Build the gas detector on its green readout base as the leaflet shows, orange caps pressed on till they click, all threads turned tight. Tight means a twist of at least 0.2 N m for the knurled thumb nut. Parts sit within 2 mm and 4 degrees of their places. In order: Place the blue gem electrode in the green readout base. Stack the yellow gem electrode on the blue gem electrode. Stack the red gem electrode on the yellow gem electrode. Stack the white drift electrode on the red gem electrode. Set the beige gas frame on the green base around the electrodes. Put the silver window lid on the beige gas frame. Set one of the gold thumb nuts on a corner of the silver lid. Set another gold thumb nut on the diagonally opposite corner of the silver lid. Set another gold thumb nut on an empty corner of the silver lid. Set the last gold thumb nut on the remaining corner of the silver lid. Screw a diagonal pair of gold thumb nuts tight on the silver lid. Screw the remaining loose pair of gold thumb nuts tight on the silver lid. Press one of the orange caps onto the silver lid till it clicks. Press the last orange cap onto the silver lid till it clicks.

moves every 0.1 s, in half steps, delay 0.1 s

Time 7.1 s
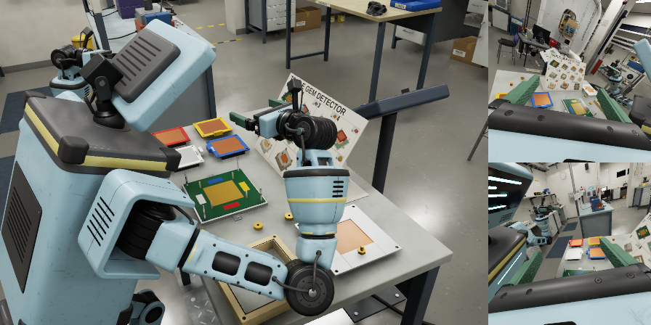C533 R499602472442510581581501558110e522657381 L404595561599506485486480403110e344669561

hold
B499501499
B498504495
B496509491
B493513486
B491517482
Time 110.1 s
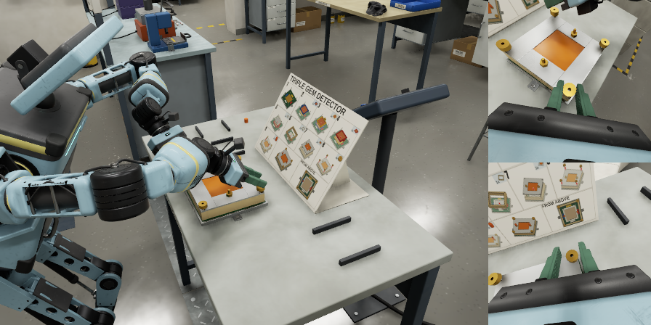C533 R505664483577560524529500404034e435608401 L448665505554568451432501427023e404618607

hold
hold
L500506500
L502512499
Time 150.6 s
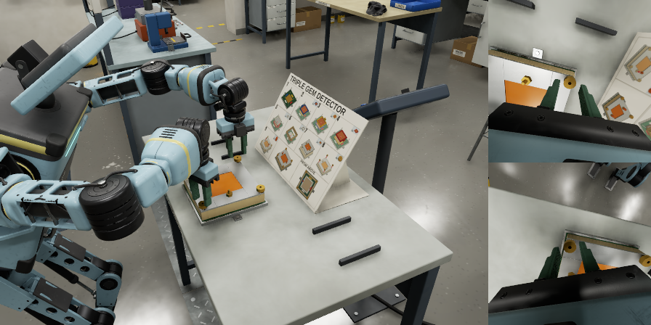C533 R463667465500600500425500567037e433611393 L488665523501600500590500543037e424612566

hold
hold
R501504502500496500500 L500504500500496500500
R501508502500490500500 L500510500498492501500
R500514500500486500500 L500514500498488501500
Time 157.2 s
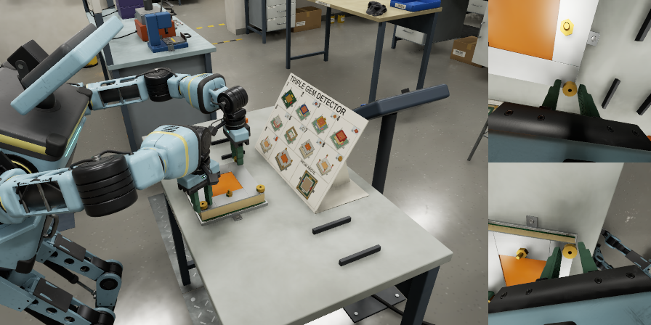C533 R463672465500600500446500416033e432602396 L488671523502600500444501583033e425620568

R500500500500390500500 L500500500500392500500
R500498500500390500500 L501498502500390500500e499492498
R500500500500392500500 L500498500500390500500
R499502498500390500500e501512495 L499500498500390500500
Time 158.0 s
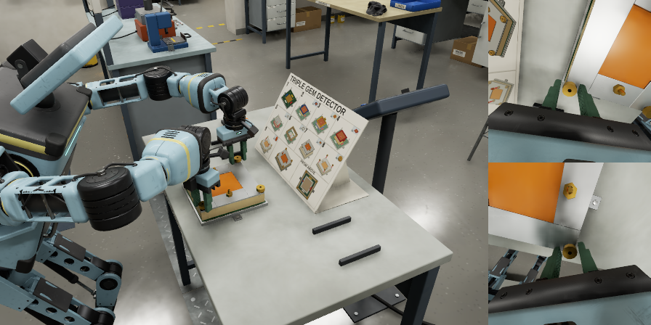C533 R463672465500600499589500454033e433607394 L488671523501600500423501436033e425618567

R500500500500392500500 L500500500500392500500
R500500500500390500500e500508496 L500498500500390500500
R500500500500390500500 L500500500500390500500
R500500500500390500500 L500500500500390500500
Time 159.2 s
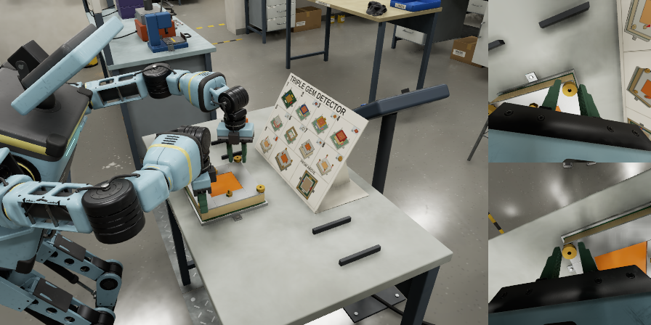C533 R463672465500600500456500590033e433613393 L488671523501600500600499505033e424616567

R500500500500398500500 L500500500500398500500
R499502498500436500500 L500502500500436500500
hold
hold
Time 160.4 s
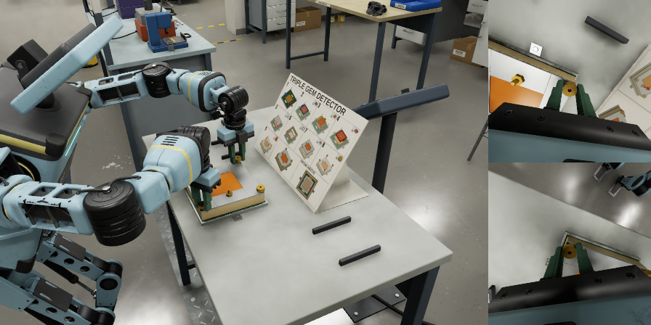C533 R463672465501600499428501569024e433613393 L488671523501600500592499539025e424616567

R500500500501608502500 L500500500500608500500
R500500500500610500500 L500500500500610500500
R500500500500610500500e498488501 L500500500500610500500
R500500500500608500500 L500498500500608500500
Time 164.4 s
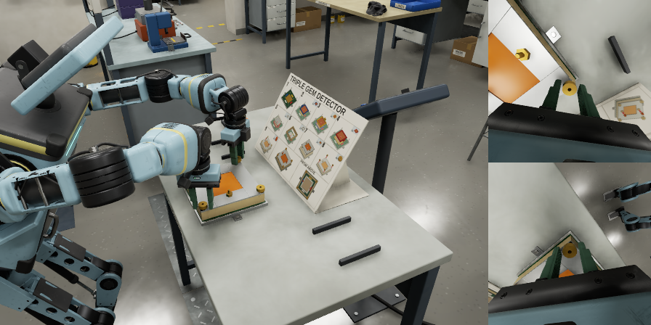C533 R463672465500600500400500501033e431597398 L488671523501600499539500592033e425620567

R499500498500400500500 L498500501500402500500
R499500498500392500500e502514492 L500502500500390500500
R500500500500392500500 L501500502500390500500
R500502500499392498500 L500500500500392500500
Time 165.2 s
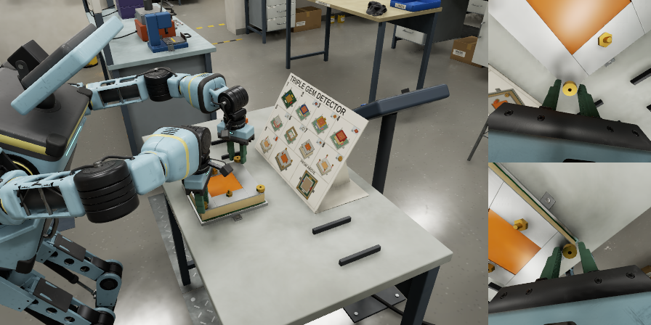C533 R463672465500600500504500400033e432603395 L488671523501600500406501535033e425619567

R500500500500390500500 L500498500500390500500
R500500500500390500500 L500500500500390500500
R500500500500390500500e502506499 L500500500500392500500e501490497
R500500500500392500500 L500500500500392500500
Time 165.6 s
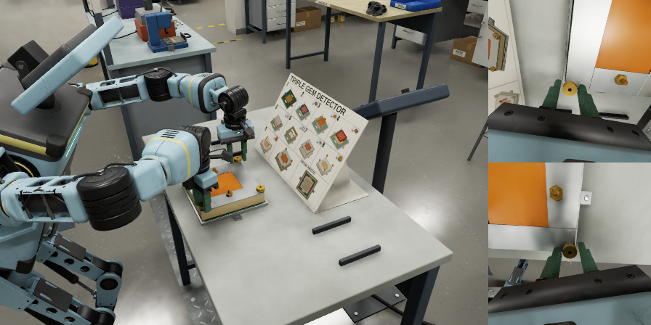C533 R463672465500600500578500437033e432607394 L488671523501600500412501453033e425618567

R500498500500392500500 L500500500500392500500
R500500500500392500500 L500500500500390500500
R500502500500390500500e502510499 L500500500500390500500
R500500500500390500500 L500500500500390500500
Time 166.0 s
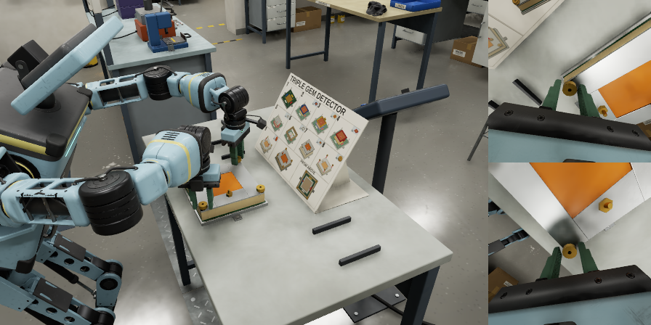C533 R463672465500600500599500514033e433609394 L488671523500600500475500403033e425617567

R500500500500390500500 L498500501500390500500
R500502500500392500500e502508499 L498500501500392500500
R500500500500392500500 L500498500500392500500
R500500500500390500500 L500500500500390500500
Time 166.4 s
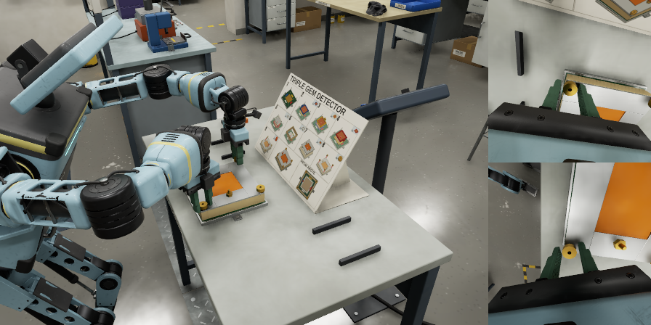C533 R463672465500600500555500583033e433611394 L488670523501600500555499417033e425617567

R500500500500392500500e501506497 L500500500500392500500
R500500500500390500500 L502500499500390500500
R500500500500390500500 L500500500500390500500
R500500500500392500500e501502502 L500498500500392500500
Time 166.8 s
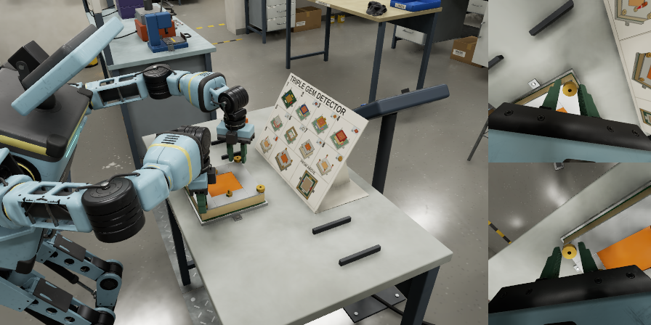C533 R463672465500600500476500597033e433613393 L488670523501600499599499484033e425616567

R499500498499390498500 L500500500500390500500
R500500500499390498500 L500500500500390500500
R500502500498414501500 L500502500500414500500
R500500500500460500500 L500500500500460500500
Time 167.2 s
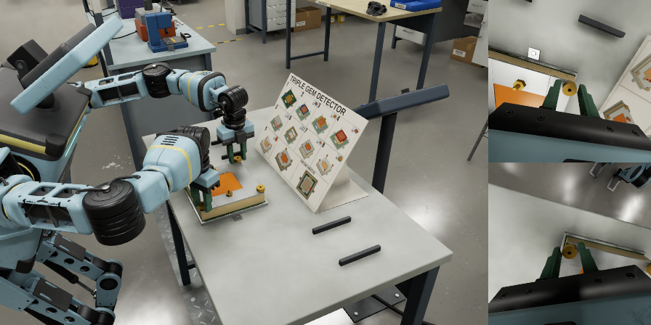C533 R463672465500600499415500553033e433615393 L488671523501600500582499557033e424615567

R500498500500490500500
hold
R500500500500500500467 L500500500498500501467
hold
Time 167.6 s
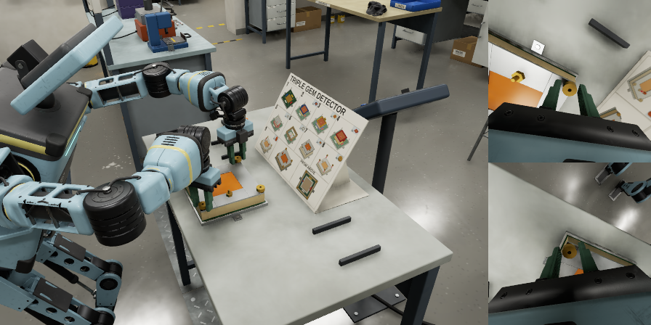C533 R463672465500600500413501549026e433615393 L488671523501600499579500561029e424615567

hold
hold
R500500500500526500500 L500500500500526500500
R500500500500570500500e500490504 L500500500502570499500
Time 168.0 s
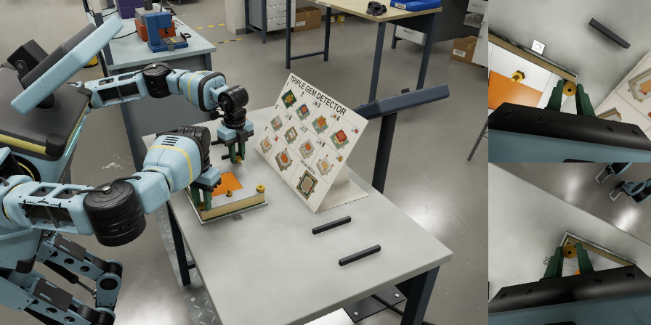C533 R463672465500600500417501556025e433615393 L488671523501600499584500554023e424616567

R500500500500598500500 L500500500502598499500
R500500500500608500500 L500500500500608500500
R500500500500610500500 L500500500500610500500
R500500500500610500500e499488503 L500500500500610500500
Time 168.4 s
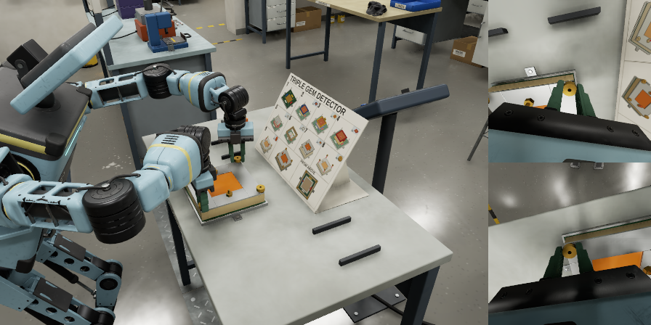C533 R463672465500600499482501598025e433613393 L488671523501600499598499478023e425617567

R500500500502608499500 L500500500500608500500
R500500500502610499500 L500500500500610500500
R500500500500608500500 L500500500500608500500
R500500500500608500500e500490500 L498498501500608500500
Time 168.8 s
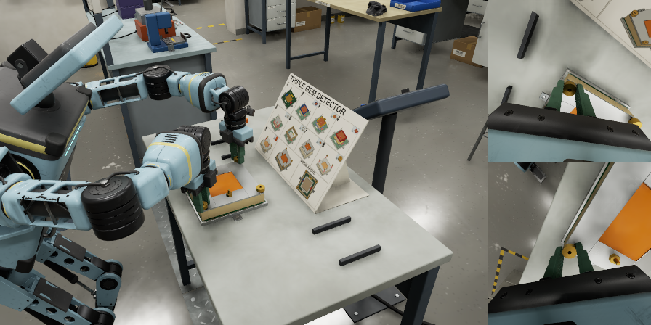C533 R463672465500600499560500580025e433611394 L488671523500600500550500413023e425618567

R500500500502610499500 L498498501500610500500
R500500500502610499500e497488499 L498498501500610500500
R500500500500610500500 L498498501500610500500
R500500500500610500500 L498498501500610500500
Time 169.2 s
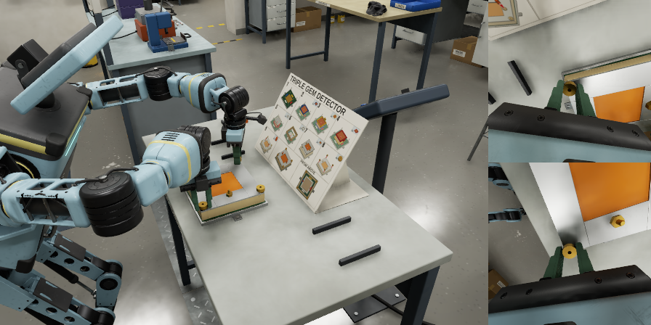C533 R463672465500600500600500509025e433609394 L488671523501600500469500405023e425618567

R500500500500610500500e498484504 L498498501500610500500
R500500500500608500500 L498498501500608500500e499496503
R500500500500610500500 L498498501500610500500
R500500500500610500500 L498498501500610500500
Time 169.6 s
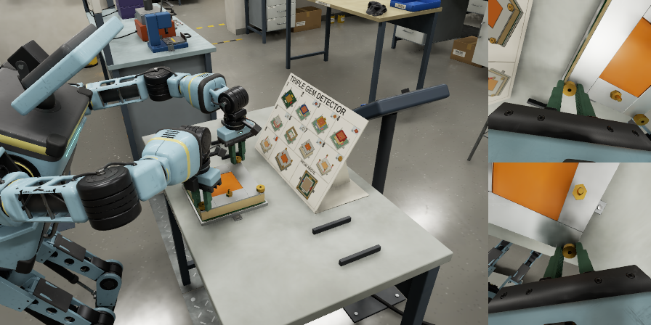C533 R463672465500600500574500432025e432606395 L488671523501600500409501459023e425618567

R500500500500610500500 L499498503500610500500
R500498500500610500500 L501498502500610500500
R500498500500610500500 L501498502500610500500
R500498500500608500500e496480505 L501498502500608500500
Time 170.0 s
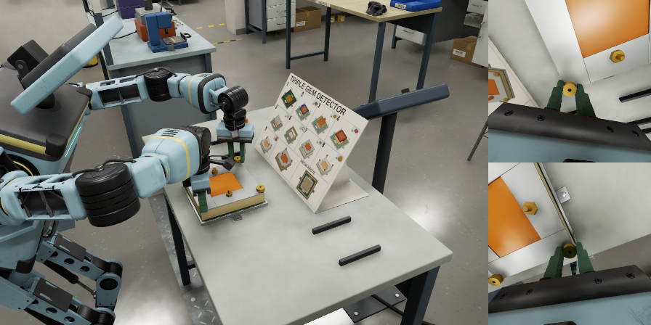C533 R463672465500600500498500400025e432604395 L488671523501600500409501541023e425619567

R500498500500608500500 L501498502500608500500
R500498500500610500500 L501498502500610500500
R500498500500610500500 L501498502500610500500
R501498502500610500500 L501498502500610500500
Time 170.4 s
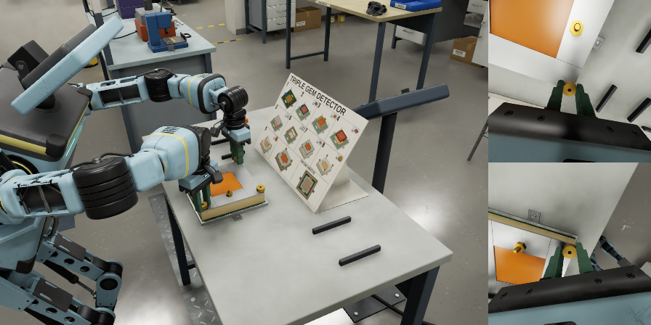C533 R463673465500600500425500434025e431601396 L488671523501600500468501595023e425620568

R501498502500610500500e496478509 L501498502500610500500
R501498502500610500500 L500498500500608500500
R501498502500584500500 L500498500500584500500
R501498502500540500500 L502498499500540500500
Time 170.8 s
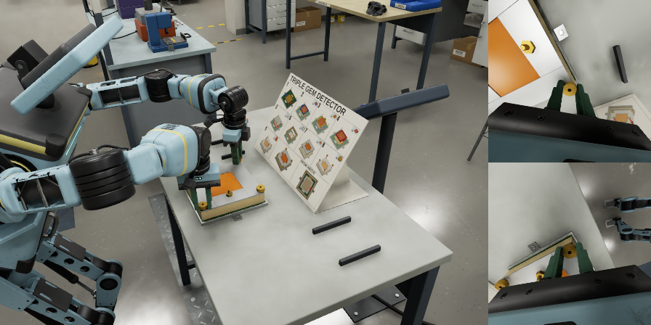C533 R463673465500600499400500499025e431598397 L488671523501600499538500593023e425620568

hold
hold
R501498502500498500510 L500498500500500500510
R501498502500498500508
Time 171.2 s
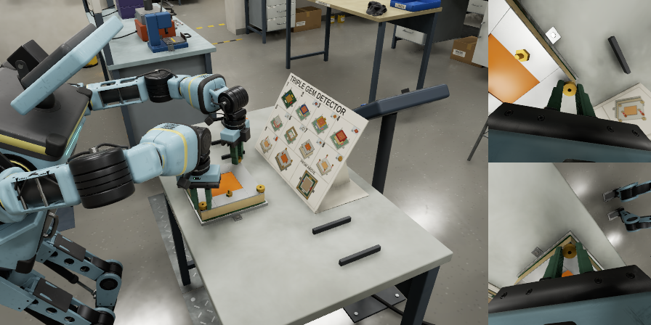C533 R463673465500600499400500509027e431597398 L488671523501600499547500588030e425620568

hold
hold
R499500498500492500500 L500500500500492500500
R499500498500454500500 L500500500500454500500
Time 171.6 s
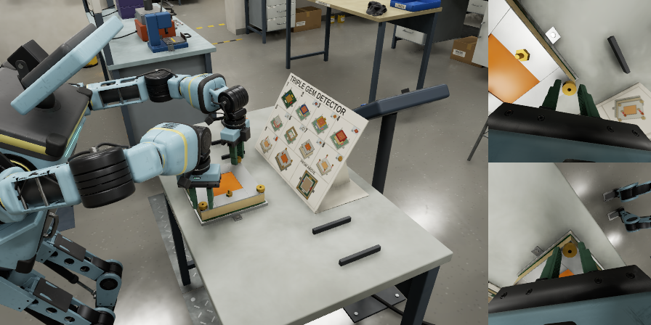C533 R463672465500600499400500506033e431597398 L488671523501600499545500589033e425620568

R500500500500412500500 L500500500500412500500
R500502500500394500500 L500500500500394500500
R500500500500392500500e502512496 L500500500500392500500e500492500
R500500500500390500500 L500500500500390500500
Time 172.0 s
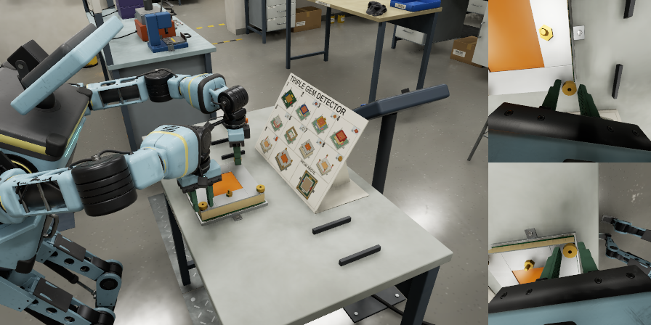C533 R463672465500600499422500437033e431601396 L488671523501600500473501596033e425620568

R498498501500390500500 L500500500500390500500
R500502500500392500500 L500500500500390500500
R500502500500390500500e501512495 L500500500500390500500
R500500500500390500500 L500500500500392500500
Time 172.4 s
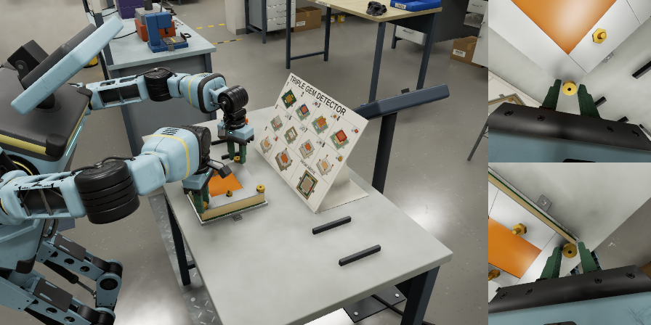C533 R463672465500600500494500400033e432604395 L488671523501600500410501544033e425619568

R500498500499390498500 L500500500500390500500
R502500499500392500500e502508499 L500500500500390500500
R500500500500392500500 L500500500500392500500
R500500500500392500500 L500500500500392500500
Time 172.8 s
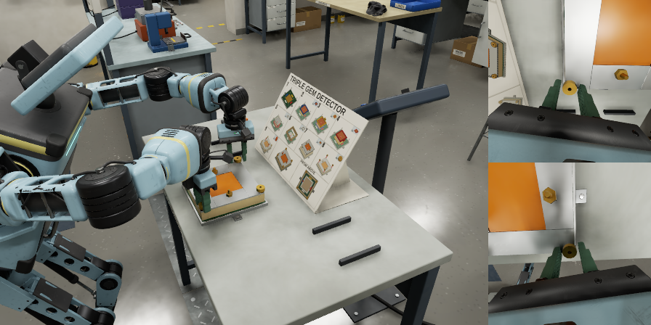C533 R463672465500600500571499429033e432606395 L488671523501600500407501463033e425619567

R500502500500392500500 L500500500500392500500
R500500500500390500500e501508497 L500500500500392500500
R498500501500392500500 L500500500500392500500
R500500500500392500500 L500500500500390500500
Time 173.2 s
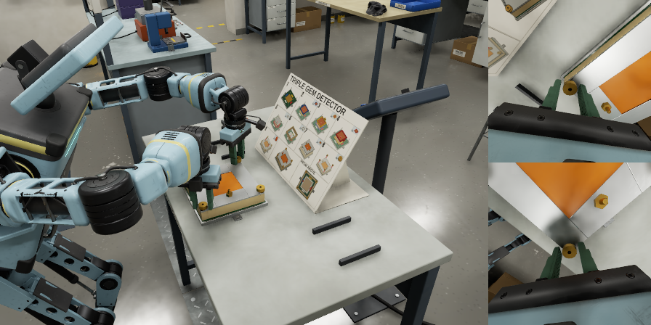C533 R463672465500600500600500504033e433609394 L488670523501600500465500406033e425618567

R499502498498390501500 L500502500500390500500e498490501
R500500500500392500500e502506499 L499500498502392499500
R500500500500392500500 L500498500502392499500
R500498500500392500500 L500498500500392500500
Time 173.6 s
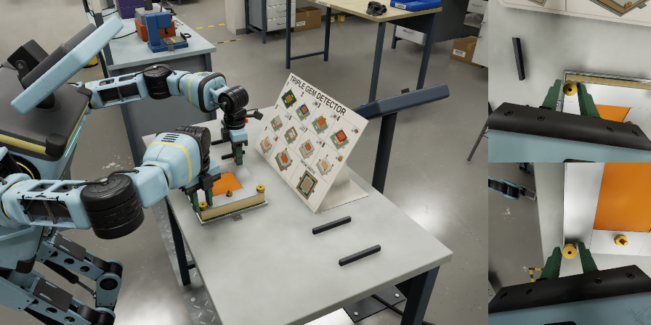C533 R463672465500600500563500577033e433611394 L488670523501600500546500411033e425616567

R500502500500392500500e501508497 L500502500498392501500
R502500499500390500500 L500500500500390500500
R500498500500390500500 L500500500500390500500
R500498500500392500500e501502502 L500498500500392500500
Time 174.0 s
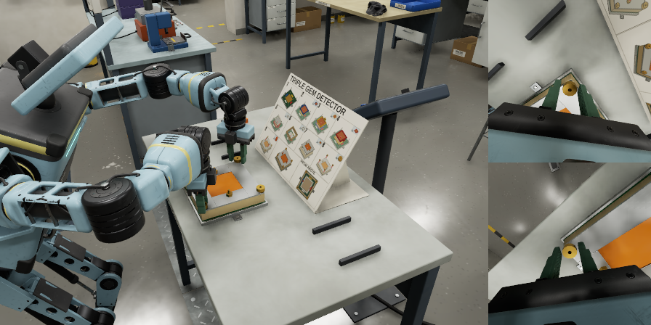C533 R463672465500600500485500599033e433613393 L488671523501600500597499475033e425616567

R500502500498392501500 L500500500500392500500
R500502500500390500500 L500500500500390500500
R500502500500398500500 L500502500500398500500
R500498500500436500500 L500498500500436500500
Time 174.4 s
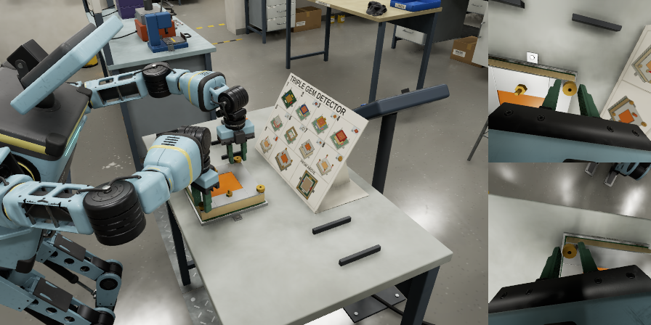C533 R463672465500600500419500558033e433615393 L488671523501600500585499552033e424615567

hold
hold
R500500500500500500467 L500502500500500500467
hold
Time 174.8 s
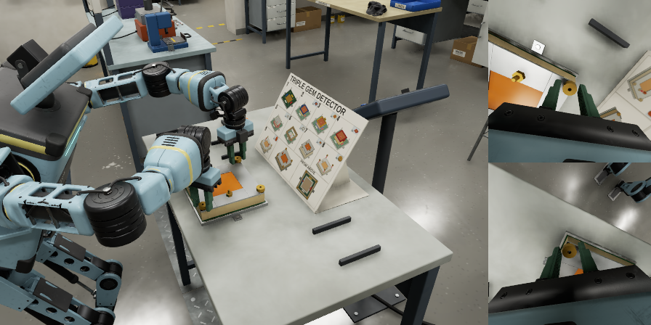C533 R463672465500600500413500550025e433615393 L488671523501600499580500561026e424615567

hold
L500500500
R500500500500508500500 L500500500500508500500
R500500500500546500500e499488503 L500500500500546500500
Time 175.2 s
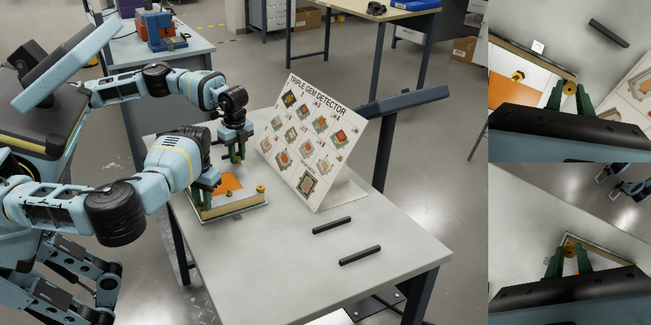C533 R463672465500600500414500551023e433615393 L488671523501600500581499559025e424615567

R500500500500586500500 L500500500500586500500
R500500500500604500500 L500500500500604500500
R500500500500608500500 L500500500500608500500
R500500500500608500500e500488500 L500500500500608500500
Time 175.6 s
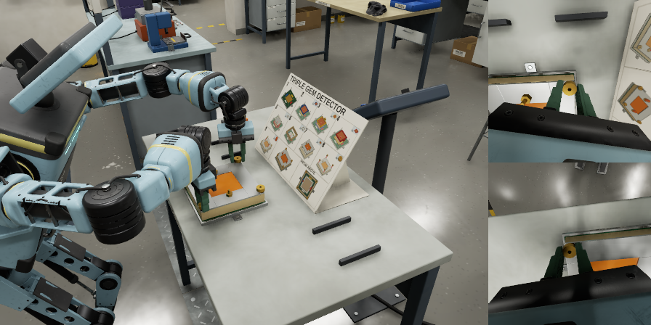C533 R463672465500600500471500596023e433614393 L488671523501600499599499489025e424616567

R500500500500608500500 L500500500500606500500
R500500500500608500500 L500500500500608500500
R500500500500608500500 L500500500500610500500
R500500500500608500500 L500500500500608500500e499496498
